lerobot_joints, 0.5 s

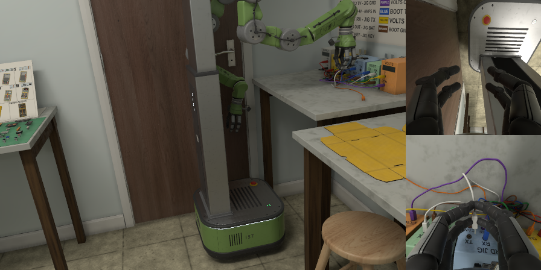R joints -4 -1 61 54 118 151 21, 533 -165 946, 0 0 -100, -19 98 0, 0, tips 19 -2 146, 18 7 146, -18 13 145, -18 -8 145. L joints -9 -35 -10 100 159 82 -105, 56 192 600, -25 0 -97, 0 -100 0, 50, tips 18 33 146, 18 -33 146, -18 -33 146, -18 33 146. Torso joints 744. Base. Camera -407 -1714 1305, 14 93 -35, 98 -19 -10
{"right_j1.pos": -4.1, "right_j2.pos": -1.1, "right_j3.pos": 60.7, "right_j4.pos": 54.1, "right_j5.pos": 117.5, "right_j6.pos": 150.7, "right_j7.pos": 20.6, "right_grip.pos": 0, "right_thumb_x.pos": 18.9, "right_thumb_y.pos": -2.2, "right_thumb_z.pos": 146.0, "right_index_x.pos": 18.4, "right_index_y.pos": 6.8, "right_index_z.pos": 146.2, "right_middle_x.pos": -18.4, "right_middle_y.pos": 13.1, "right_middle_z.pos": 145.2, "right_ring_x.pos": -18.4, "right_ring_y.pos": -8.0, "right_ring_z.pos": 145.4, "left_j1.pos": -8.9, "left_j2.pos": -35.1, "left_j3.pos": -10.2, "left_j4.pos": 100.2, "left_j5.pos": 158.9, "left_j6.pos": 81.8, "left_j7.pos": -105.5, "left_grip.pos": 40, "left_thumb_x.pos": 18.4, "left_thumb_y.pos": 33.1, "left_thumb_z.pos": 146.4, "left_index_x.pos": 18.4, "left_index_y.pos": -32.9, "left_index_z.pos": 146.4, "left_middle_x.pos": -18.4, "left_middle_y.pos": -32.9, "left_middle_z.pos": 146.4, "left_ring_x.pos": -18.4, "left_ring_y.pos": 32.9, "left_ring_z.pos": 146.4, "t1.pos": 744.1, "forward.pos": 0.0, "left.pos": 0.0, "turn_left.pos": 0.0}

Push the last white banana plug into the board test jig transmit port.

{"right_j1.pos": -4.1, "right_j2.pos": 5.8, "right_j3.pos": 51.2, "right_j4.pos": 55.9, "right_j5.pos": 120.1, "right_j6.pos": 147.9, "right_j7.pos": 33.9, "right_grip.pos": 0, "right_thumb_x.pos": 18.8, "right_thumb_y.pos": 25.9, "right_thumb_z.pos": 126.5, "right_index_x.pos": 18.4, "right_index_y.pos": -32.9, "right_index_z.pos": 117.8, "right_middle_x.pos": -18.4, "right_middle_y.pos": -25.2, "right_middle_z.pos": 120.5, "right_ring_x.pos": -18.4, "right_ring_y.pos": 30.7, "right_ring_z.pos": 118.2, "left_j1.pos": -8.9, "left_j2.pos": -35.1, "left_j3.pos": -10.2, "left_j4.pos": 100.1, "left_j5.pos": 158.9, "left_j6.pos": 81.7, "left_j7.pos": -105.5, "left_grip.pos": 40, "left_thumb_x.pos": 18.4, "left_thumb_y.pos": 32.9, "left_thumb_z.pos": 146.3, "left_index_x.pos": 18.4, "left_index_y.pos": -32.6, "left_index_z.pos": 147.0, "left_middle_x.pos": -18.4, "left_middle_y.pos": -32.6, "left_middle_z.pos": 147.0, "left_ring_x.pos": -18.4, "left_ring_y.pos": 32.6, "left_ring_z.pos": 147.0, "t1.pos": 744.2, "forward.pos": -0.1, "left.pos": 0.0, "turn_left.pos": 0.0}
